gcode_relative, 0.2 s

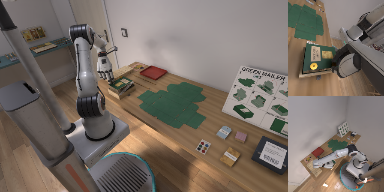R 406 322 112, 0 -1 -100, -58 -81 0, 12, tips 21 48 176, 34 84 178, 9 80 177, -15 61 79, -31 59 72. Base. Camera -175 -634 749, 55 58 -60, 67 -74 -10

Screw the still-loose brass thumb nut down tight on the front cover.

G91 G1 X0.0 Y0.0 Z0.0 A0.2 B0.1 C-7.2 S0.0
